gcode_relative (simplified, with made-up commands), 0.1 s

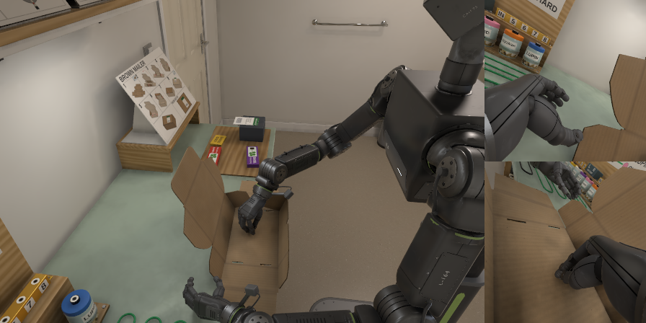R 469 -7 863, -3 15 -99, 68 72 8, 0, tips 10 42 102, 17 39 105, 2 39 103, -10 40 101, -23 44 92. L 569 219 910, 34 -90 -28, -94 -33 -10, 49, tips 12 -8 104, 18 -69 105, 3 -70 105, -11 -70 102, -23 -72 92. Base. Camera 406 683 1599, 11 -82 -56, -99 -13 -1

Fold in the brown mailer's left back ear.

T1 M100 (thumb) 0.1 1.1 -1.5
T1 M100 (index) -0.5 -0.9 -0.5
T2 G91 G1 X9.8 Y-9.6 Z-2.3 A-0.7 B0.2 C-0.5 S49.0
